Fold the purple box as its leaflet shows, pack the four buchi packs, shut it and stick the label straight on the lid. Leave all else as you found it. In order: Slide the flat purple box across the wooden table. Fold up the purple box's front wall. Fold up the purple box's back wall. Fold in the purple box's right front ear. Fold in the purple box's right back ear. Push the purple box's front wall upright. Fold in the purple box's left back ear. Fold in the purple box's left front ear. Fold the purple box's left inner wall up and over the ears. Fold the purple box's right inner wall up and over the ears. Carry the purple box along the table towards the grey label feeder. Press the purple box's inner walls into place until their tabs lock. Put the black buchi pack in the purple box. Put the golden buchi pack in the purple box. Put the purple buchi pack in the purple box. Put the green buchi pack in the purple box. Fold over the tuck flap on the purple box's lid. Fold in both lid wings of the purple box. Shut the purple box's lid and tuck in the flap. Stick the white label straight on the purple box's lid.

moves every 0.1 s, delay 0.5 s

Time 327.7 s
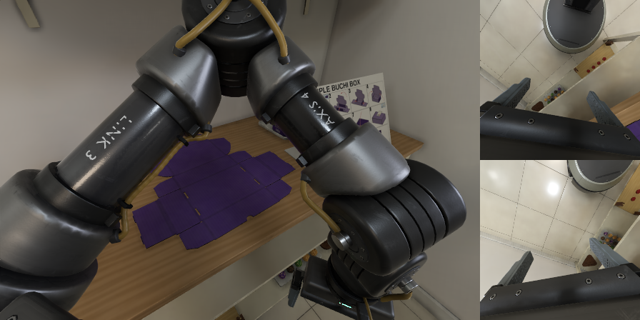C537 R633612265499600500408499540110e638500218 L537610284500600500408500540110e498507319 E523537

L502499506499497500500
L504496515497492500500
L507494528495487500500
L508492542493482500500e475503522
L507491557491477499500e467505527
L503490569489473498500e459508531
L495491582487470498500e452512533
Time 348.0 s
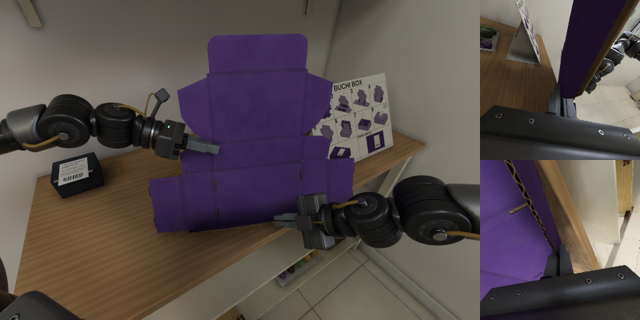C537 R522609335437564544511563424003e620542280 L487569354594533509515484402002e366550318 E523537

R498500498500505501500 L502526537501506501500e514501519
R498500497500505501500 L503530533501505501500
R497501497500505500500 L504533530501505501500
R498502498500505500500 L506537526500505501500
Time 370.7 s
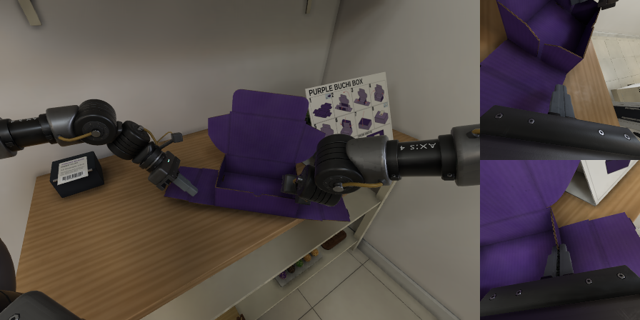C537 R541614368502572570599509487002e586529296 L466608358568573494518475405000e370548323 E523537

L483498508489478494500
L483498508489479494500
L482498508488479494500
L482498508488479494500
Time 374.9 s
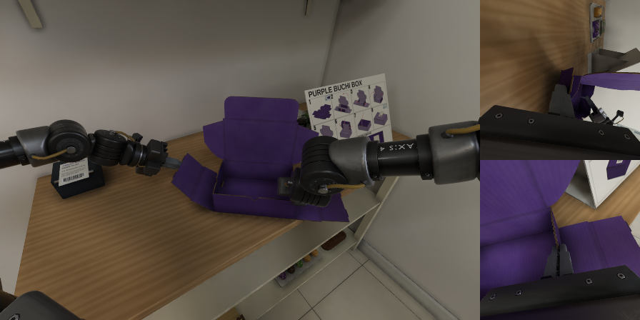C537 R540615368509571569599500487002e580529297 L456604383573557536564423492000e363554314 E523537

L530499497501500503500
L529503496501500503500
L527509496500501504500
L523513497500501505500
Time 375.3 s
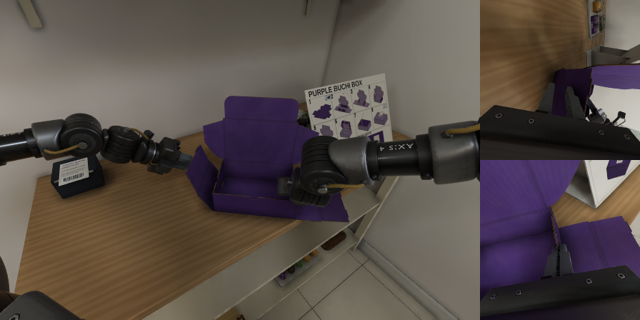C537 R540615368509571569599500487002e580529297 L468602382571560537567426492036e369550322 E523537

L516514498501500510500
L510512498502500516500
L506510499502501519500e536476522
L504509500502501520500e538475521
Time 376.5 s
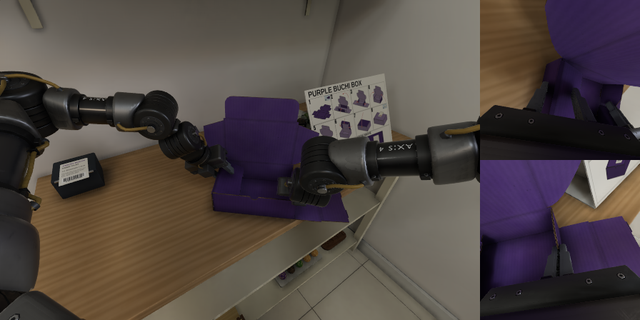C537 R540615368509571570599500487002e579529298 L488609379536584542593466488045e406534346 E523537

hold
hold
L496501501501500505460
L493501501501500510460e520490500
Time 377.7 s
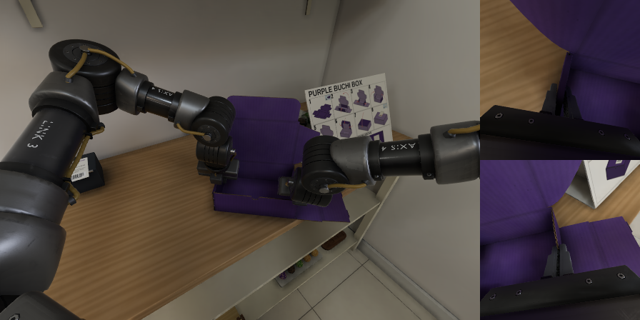C537 R541615368508571570599501488002e581529297 L484616380498589546599509487012e432526351 E523537

hold
hold
R501502500499500500500
hold
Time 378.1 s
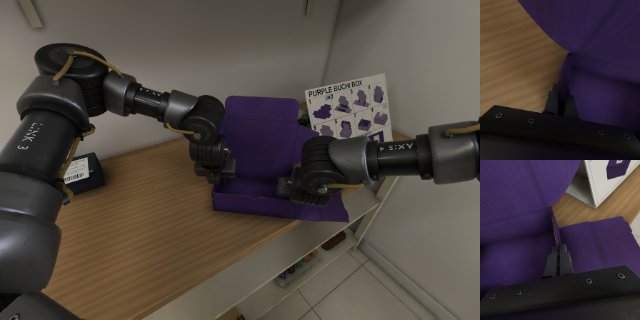C537 R540615368509571569599500487002e580529297 L484616380506589545599500486008e426528350 E523537

hold
L500501500500500500508
hold
L500503500
L500505500
L500507501
L500509501
L500510500
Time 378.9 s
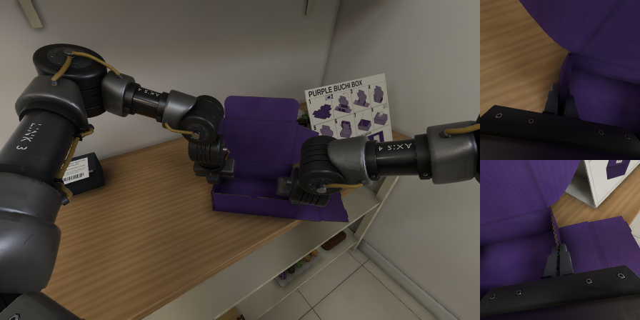C537 R540615368509571569599500487002e579529297 L484616380506589545599500487008e425528350 E523537

L500511500
hold
L500507501499500499508
hold
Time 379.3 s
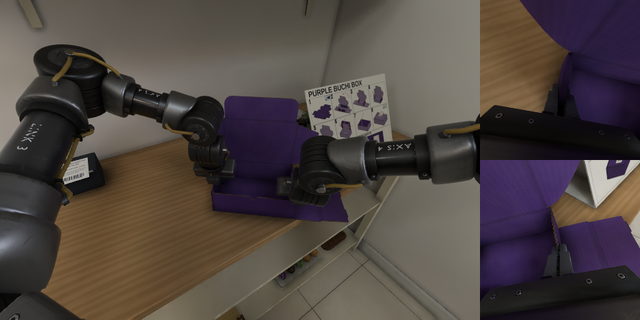C537 R540615369509571569599500486002e579529298 L484617380506589546599500487009e426529351 E523537

hold
L500505501
hold
hold
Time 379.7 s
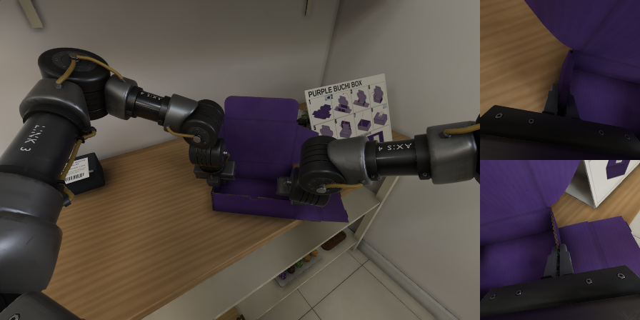C537 R540615368509572569599500486002e579529298 L484619380506589546599500487009e426530351 E523537

hold
hold
L500506501
L500507501
L500509501
L500510501
L500510501
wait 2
R500502501499500500518 L500505502502500500504
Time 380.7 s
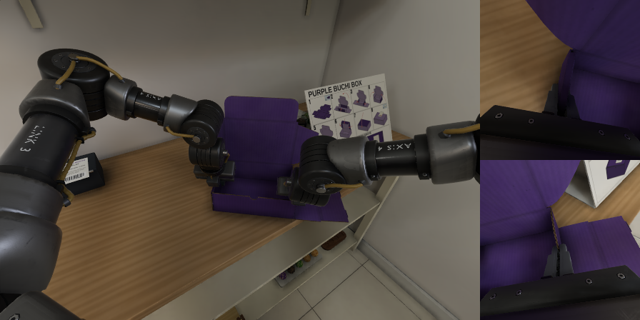C537 R540615368509572569599500486002e579529298 L484619380506589545599500487009e426530351 E523537

L500501502
hold
R500499499 L501500502
R499489490
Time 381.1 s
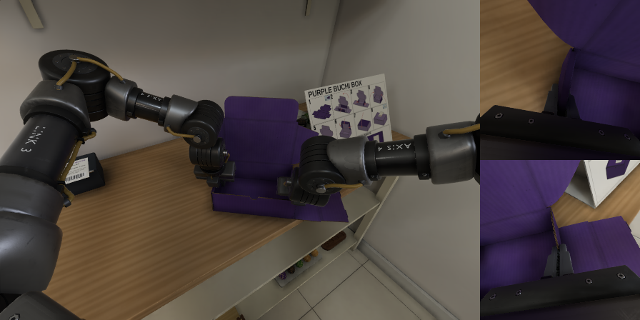C537 R540615369509572569599500486002e579529298 L484620380506590544599500487009e426531351 E523537

R498477479
R497469471e501468489
R499468471
R511474477
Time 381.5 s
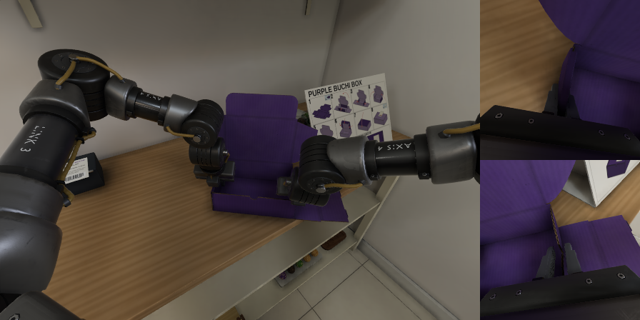C537 R540615368509572569599500486020e579529297 L483619379506590544599500487009e425530351 E523537

R527481485
R542487492
R546491496
R532496498
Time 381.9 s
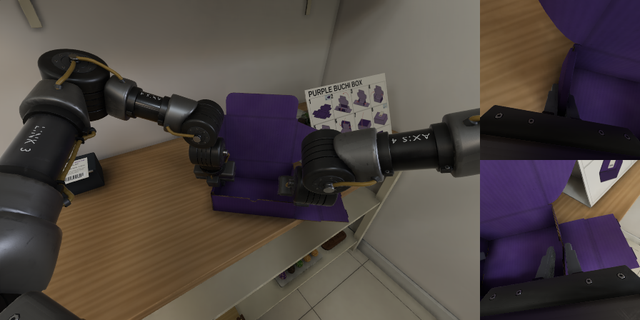C537 R539607360509572569599500487020e580521295 L484619379506589544599500486009e425530351 E523537

R512499499
hold
hold
R508505500498498509493e528508489 L499501501500500494500
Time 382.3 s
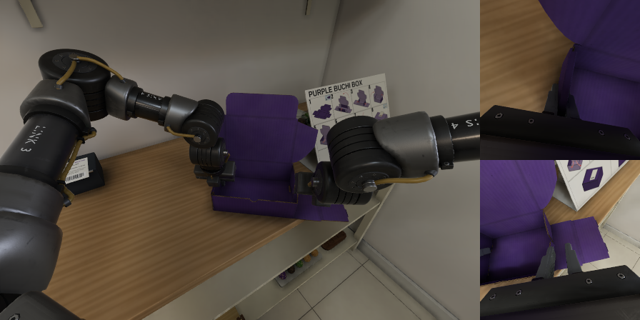C537 R549598353509572569599500486020e590513288 L484619379506590544599500487009e426530351 E523537

R518509500496497519500 L498500501500500489500
R523510500495497524500 L499500501500500491500
R523509500495496524495
R522509500496496524500
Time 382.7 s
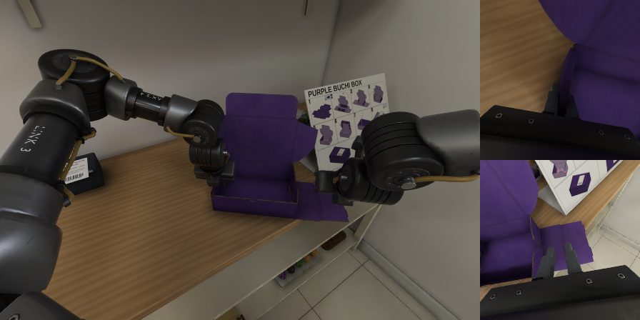C537 R557597352509572569599500486020e598513285 L484619379506590544599500487009e426530351 E523537

R522509500496496524497
R522508500495496524500
R522507501495497524500
R521508503496497523500
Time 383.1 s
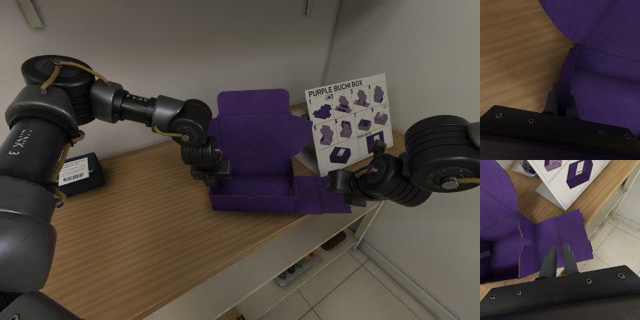C537 R563600352488576564596525489007e622524273 L483619380514589543599490487009e418533350 E523537

R520512507497497520500
R517519517498498513500
R512526526499499507500
R504527529
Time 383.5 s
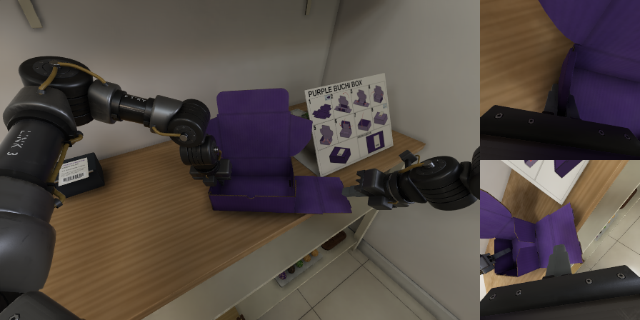C537 R572604352459571558583555491000e637539261 L483619380515589543599490487009e417533349 E523537

R497524526e482513523
R488517519
R483512512
R487506506
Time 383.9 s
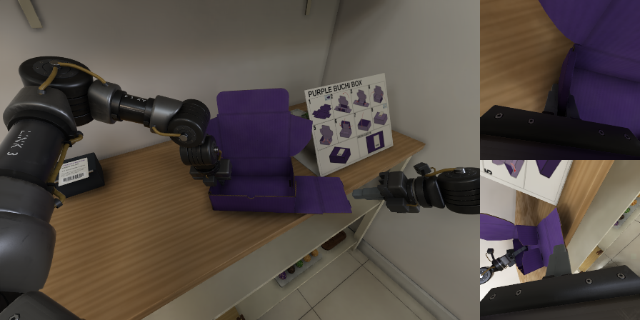C537 R580610357441561554568573492000e637551262 L483619380515589543599490487009e417533350 E523537

hold
hold
hold
R497489500 L500500501501500501500
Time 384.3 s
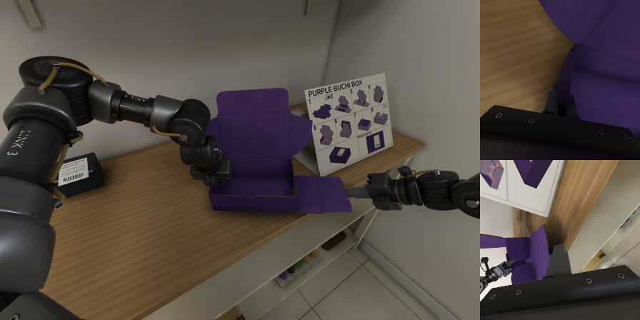C537 R578619367440560553567574492000e631556270 L483619380515589543599490487009e417533349 E523537

R494477501 L500501501501500502500
R492472501500500499500 L501501500502500503500
R490473501500500500500 L501501500502500504500
R485477502500500502500 L501501500502500506500
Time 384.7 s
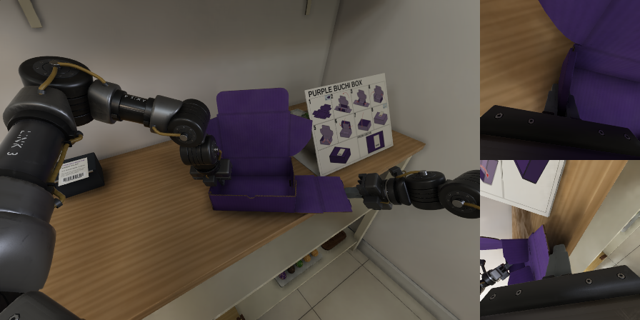C537 R576620368440560554567574491000e630556271 L483619380515589543599490487009e417533349 E523537

R482481503500500504500 L501501500502500506500
R487489502 L501501500502500504500
R495495501500500502500
R499499500
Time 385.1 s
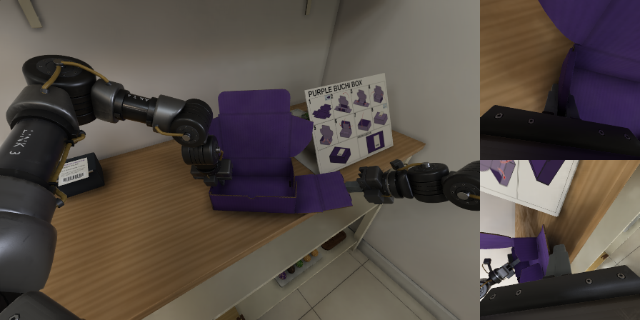C537 R574612368441560554567574491000e631552271 L483619380512589543599492487009e419532350 E523537

hold
hold
hold
R488498501500500498540
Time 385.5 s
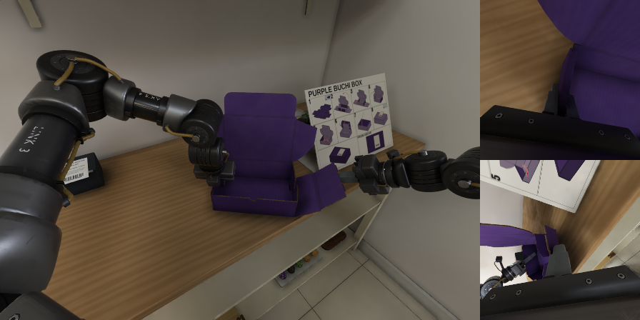C537 R568605369439558554564576491000e630549272 L484619380506589544599499487009e425530351 E523537

R477495503500500497540
R470493504500500497540
R469493503500500498531
R470494503500500497500
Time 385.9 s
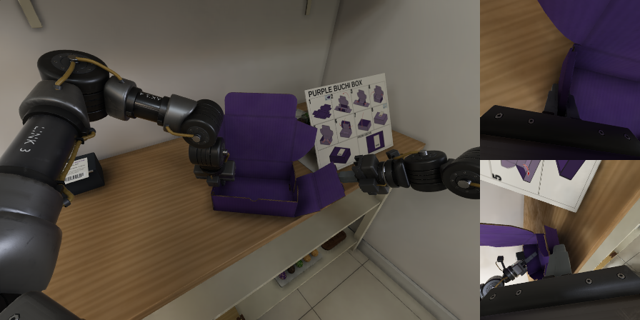C537 R568605369438557554564577491000e630549272 L484619380506589544599499487009e425530351 E523537

R470496503499500497500e481488515
R470500504499500497500e480490515 Le501499500
R471503504499500497500e480495515
R474509503500500496500e481499514
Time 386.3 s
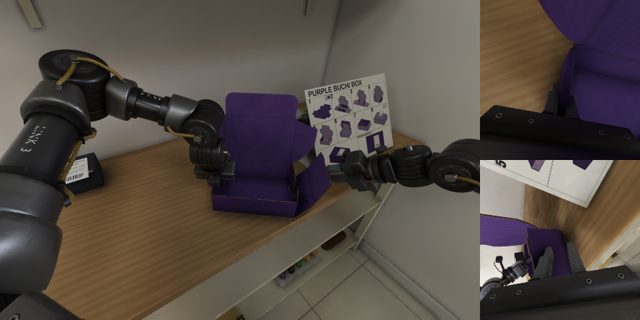C537 R557602370440560554566574491042e625547276 L484619380505590544599500488009e426530351 E523537

R477514502500499494500e480500514
R483514501498499489500e476493515 L501501501
R489512501497499484500e472485515
R493509501498500481500e469479514
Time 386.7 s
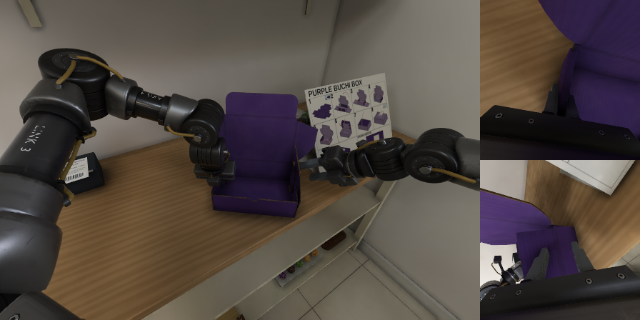C537 R546601372443562553569572491045e619543281 L484619380506589544599500488009e426530351 E523537

R496508500498500480500e465475513
R498509500497500480500
R498513500496500480500
R497518500496500480500
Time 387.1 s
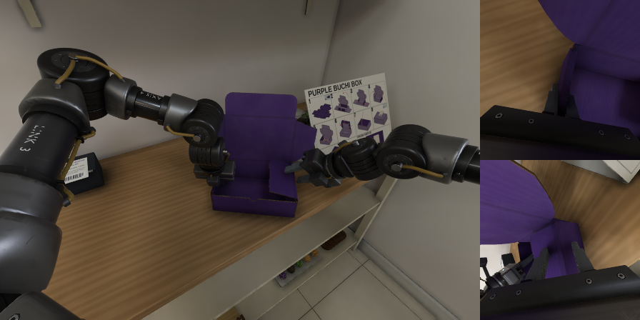C537 R538606373452571552579560490045e608540288 L483619380505590544599500488009e426530351 E523537

R497521500496500479500
R500522500496500479500
R499519501497500481500
R500513500499500488500
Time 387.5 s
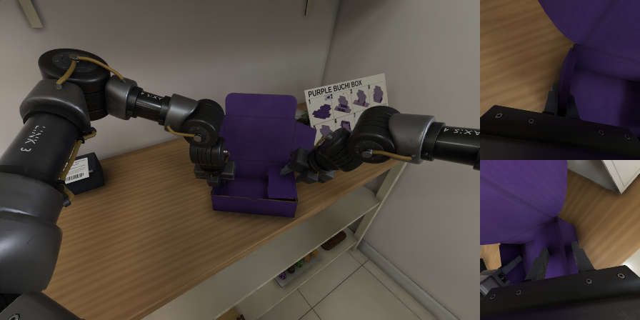C537 R537607374473582550592537488045e594531294 L483619380505590543599500488009e426530351 E523537

R500506500
hold
hold
R504502500499500495490
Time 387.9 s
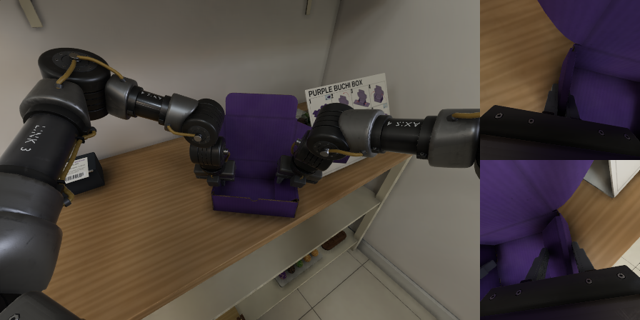C537 R536615373498589546599509487045e576529298 L484619380506590544599500487009e426530351 E523537

R507502499498500490490
R508501499498500488460
R508500499499500489490
R503501499499500496490e498505501
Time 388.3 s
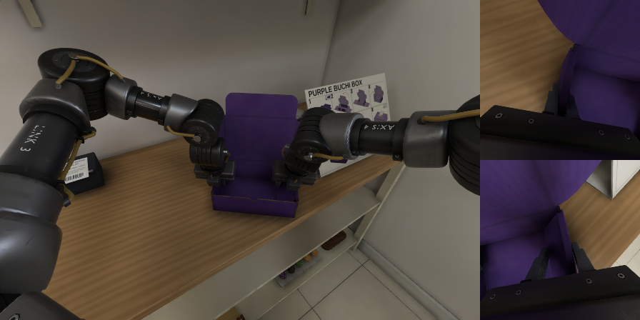C537 R536616373501589546599505487045e573529299 L484619380506590544599500487009e426530351 E523537

R501503499500500502492e509510503
R501505500500501504494e513507500
R501503500500501505495
R501502500500501502500
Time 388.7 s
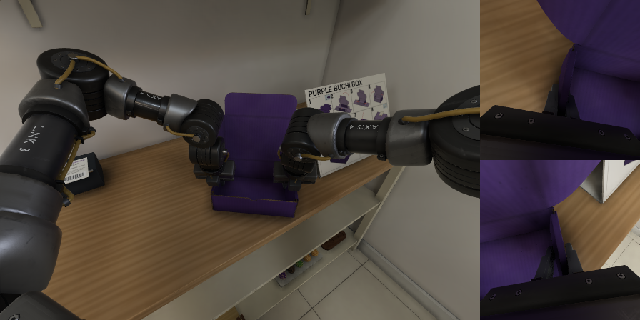C537 R539616373512589544599493487021e567529299 L483619380506590544599500487009e425530351 E523537

R500501500
hold
hold
R500501500500500500508
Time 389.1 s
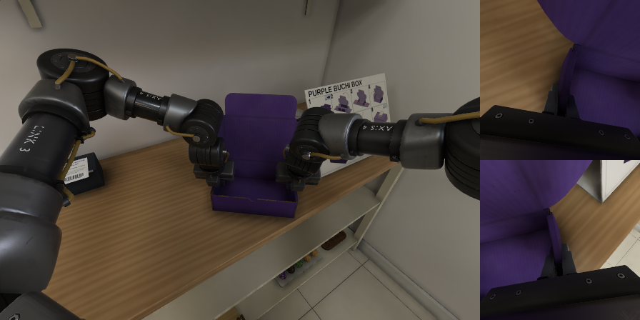C537 R540617372506589545599500487009e574531299 L483619380506590544599500487009e426530351 E523537

hold
R500503500
R500505500
R500507500
R500509500
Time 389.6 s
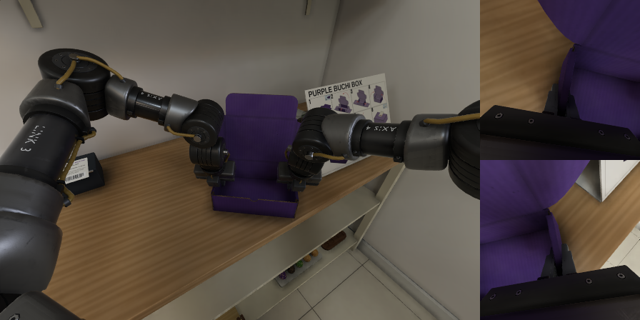C537 R540617372506589545599500487009e574531299 L484619380506590544599500487009e426530351 E523537

R500511500
R500511500
hold
hold
hold
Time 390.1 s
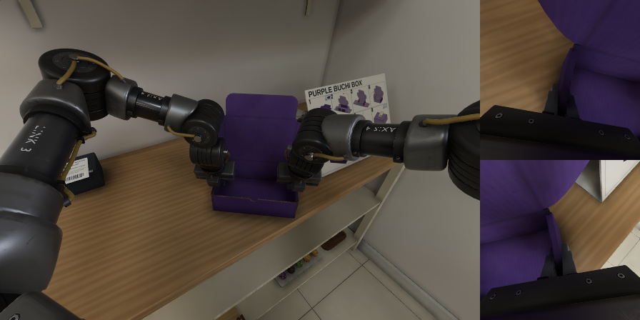C537 R541617373506589546599500487009e574531299 L484619380506590543599500487009e426530351 E523537

R500508501
R500509501
R500511501
R500512501
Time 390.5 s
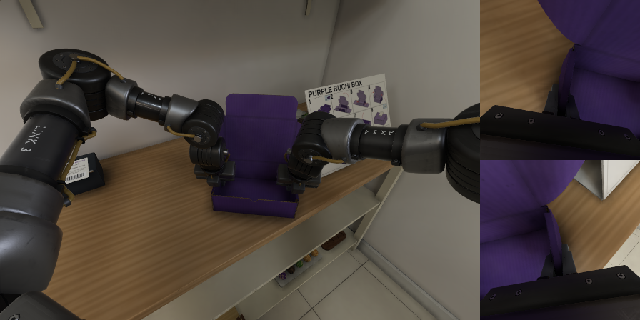C537 R541619373506589545599500487009e574533299 L484619380506590544599500487009e426530351 E523537

hold
hold
hold
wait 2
R500507501501500500504
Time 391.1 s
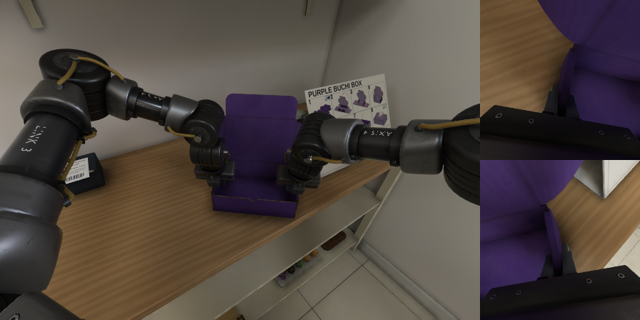C537 R541619373506589545599500487009e574533300 L484620380505590544599500488009e426530351 E523537

R500504501 L501500502
R500498501 L501496502
R500491501 L501490502
R500478501 L501478500
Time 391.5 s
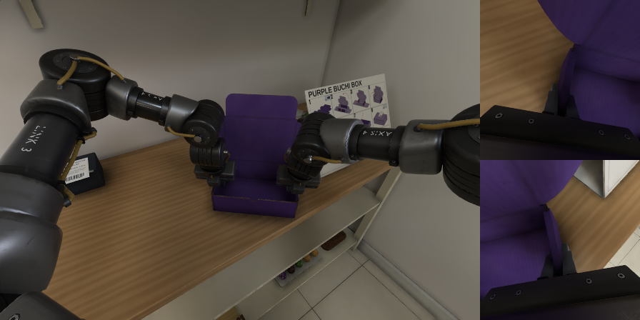C537 R541619373506589544599500487009e574533300 L484619380505590544599500488009e426530351 E523537

R500470499 L500470499
R499477499 L500477499
hold
R500500501
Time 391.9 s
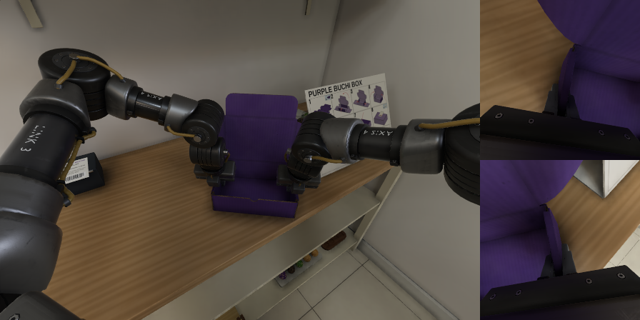C537 R540619372506589545599500487009e574533299 L484619380506590544599500487009e426530350 E523537

hold
L501500500500500500500
B500500502
L500499499 B500500506
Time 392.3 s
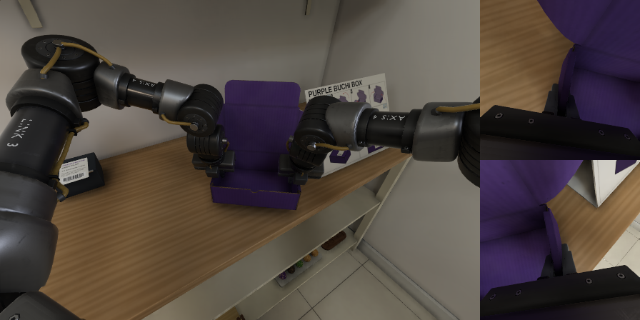C537 R540609373506589546599500487009e575527298 L484609380506589545599500487009e424524349 E523537

B500500511
L500500500 B500500516
B500500521
B500500526
